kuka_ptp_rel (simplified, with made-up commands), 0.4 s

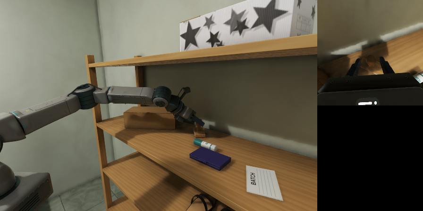R joints 25 78 -86 79 -63 -51 -54, 419 -697 65, 35 -70 -62, -89 -45 0, 57. Torso joints 417. Camera -342 -581 321, 97 8 -22, 7 -100 -4

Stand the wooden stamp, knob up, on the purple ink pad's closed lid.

PTP_REL {A1 0.97, A2 0.91, A3 0.22, A4 -1.90, A5 0.25, A6 0.60, A7 0.87}
